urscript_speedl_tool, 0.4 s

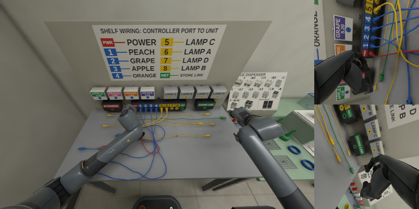R 453 475 361, 52 81 28, -24 -17 95, 16, tips 17 24 107, 26 68 109, 6 44 75, -13 41 67. L -197 512 423, -62 74 26, -33 5 -94, 16, tips 17 -24 108, 26 -68 109, 6 -44 75, -13 -40 66. Base. Camera 617, 0 70 71, 100 0 0

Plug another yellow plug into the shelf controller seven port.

speedl(in_tool([0.000, 0.000, 0.000, 0.00, 0.00, 0.00]), a=5) # right
rq_move(213) # right
set_thumb([0.000, 0.000, 0.000]) # right
set_index([0.000, 0.000, 0.000]) # right
set_middle([0.000, 0.000, 0.000]) # right
set_ring([0.000, 0.000, 0.000]) # right
speedl(in_tool([-0.173, 0.101, 0.164, -0.42, 0.26, -0.91]), a=5) # left
rq_move(213) # left
set_thumb([0.000, 0.000, 0.000]) # left
set_index([0.000, 0.000, 0.000]) # left
set_middle([0.000, 0.000, 0.000]) # left
set_ring([0.000, 0.000, 0.000]) # left
set_base([0.000, 0.000, 0.000])
